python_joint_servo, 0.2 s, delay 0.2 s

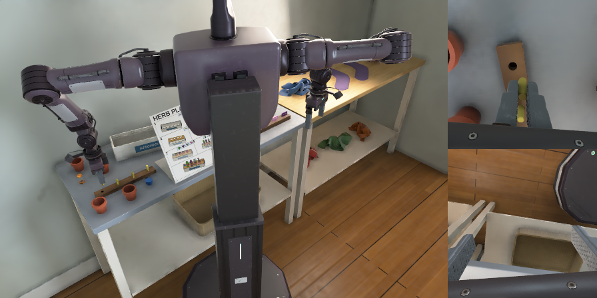R joints 67 100 -90 127 -69 -10 71, 276 -400 198, 0 0 -100, -70 72 0, 110. L joints 70 101 -122 105 -38 -8 14, 205 506 68, 0 0 -100, 96 27 0, 9. Torso joints 871. Base. Camera -922 118 985, 80 -8 -59, -13 -99 -4
right.servo_j([1.171, 1.746, -1.578, 2.218, -1.207, -0.182, 1.238])
right.gripper.move(0.110)
left.servo_j([1.219, 1.766, -2.136, 1.830, -0.662, -0.137, 0.249])
left.gripper.move(0.009)
torso.move(0.871)
base.move(0.000, 0.000, 0.000)

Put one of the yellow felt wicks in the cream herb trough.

left.servo_j([1.287, 1.579, -1.963, 1.790, -0.905, -0.134, 0.438])
left.gripper.move(0.007)
